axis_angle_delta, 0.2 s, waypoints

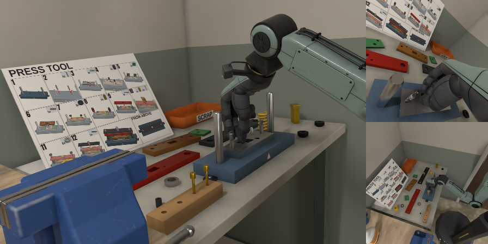R 405 252 66, 3 0 -100, 95 31 3, 10, tips 20 41 149, 31 70 150, 8 71 150, -13 49 79. Base. Camera -389 382 306, 97 0 -24, -2 -100 -8

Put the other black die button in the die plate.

position: 0.0 0.0 2.0; gripper: 1.5; thumb: 0.0 -0.3 0.0; index: 0.0 0.3 0.0; middle: 0.0 0.3 0.0; ring: 0.0 -0.1 -0.1
base: 0.0 0.0 0.0
